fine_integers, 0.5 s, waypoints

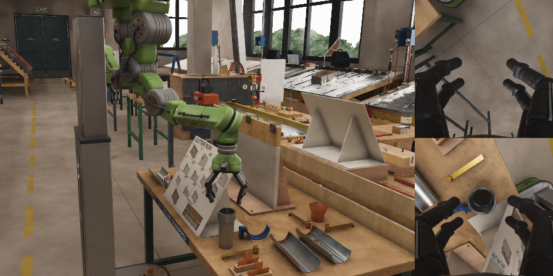R 236 -524 172, 0 -1 -100, -87 50 -1, 70, tips 19 -43 146, 18 43 146, -18 43 147, -18 -43 146. L 31 588 346, 0 0 -100, -82 57 0, 66, tips 19 41 146, 18 -41 146, -18 -40 147, -18 41 147. Base. Camera -281 -1626 647, 37 90 -22, 93 -37 2
23617,-52395,17235,15714,-27169,119,7032,1850,-4309,14627,1842,4323,14637,-1842,4343,14657,-1842,-4313,14635,3075,58783,34604,14507,-27810,2,6554,1891,4082,14632,1842,-4072,14614,-1842,-4037,14650,-1842,4085,14678,0,0,0

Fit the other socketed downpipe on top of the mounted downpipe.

24247,-52300,12235,15716,-27206,-34,6998,1846,-4298,14628,1842,4292,14635,-1842,4342,14654,-1842,-4306,14642,3092,58771,34609,14503,-27801,1,6549,1890,4064,14631,1842,-4131,14611,-1842,-4029,14657,-1842,4076,14685,-11,-5,0
